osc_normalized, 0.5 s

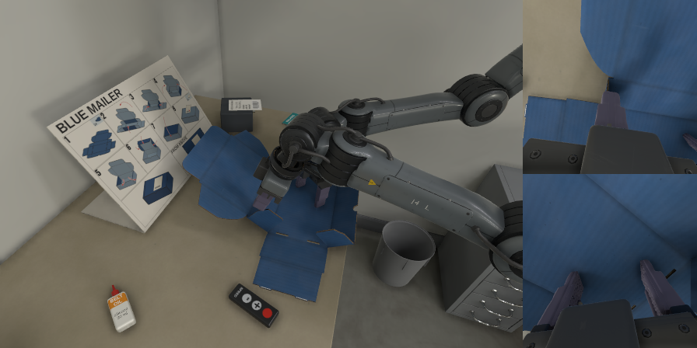R 556 6 15, 0 0 -100, 76 -65 0, 76. L 644 162 93, 36 1 -93, 5 -100 0, 0. Base. Camera 499 599 582, 24 -71 -66, -94 -33 2

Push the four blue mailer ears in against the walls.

[0.000, 0.000, 0.000, 0.000, 0.000, 0.000, -0.62, -0.214, -0.020, -0.038, 0.000, 0.000, 0.000, 1.00, 0.000, 0.000, 0.000]
